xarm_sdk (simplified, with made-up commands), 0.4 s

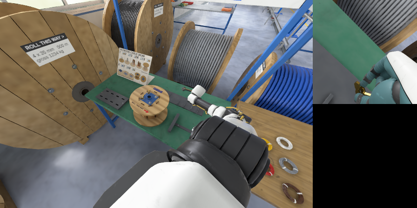R 310 -699 848, 0 -1 -100, 47 -88 1, 4, tips 16 33 124, 16 58 125, 7 45 63, -10 42 56, -22 41 51. Base. Head -41 51. Camera 47 -57 1546, 48 -41 -78, -66 -76 0
arm.set_servo_cartesian([310.0, -698.7, 848.1, 179.6, 0.5, 28.2])
arm.set_gripper_position(35)
arm.move_thumb(15.5, 32.6, 124.3)
arm.move_index(16.0, 58.2, 125.3)
arm.move_middle(6.8, 45.0, 62.7)
arm.move_ring(-10.0, 41.9, 56.4)
arm.move_little(-21.7, 41.5, 51.4)
base.move(0.0, 0.0, 0.0)
head.move(-40.9, 51.0)

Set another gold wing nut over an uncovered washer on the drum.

arm.set_servo_cartesian([362.2, -624.5, 909.4, 179.4, 0.5, 40.4])
arm.set_gripper_position(0)
arm.move_thumb(17.0, 43.7, 121.2)
arm.move_index(17.6, 48.6, 122.0)
arm.move_middle(6.7, 45.2, 62.5)
arm.move_ring(-10.0, 42.2, 56.0)
arm.move_little(-21.2, 40.9, 52.1)
base.move(-0.1, 0.0, 0.0)
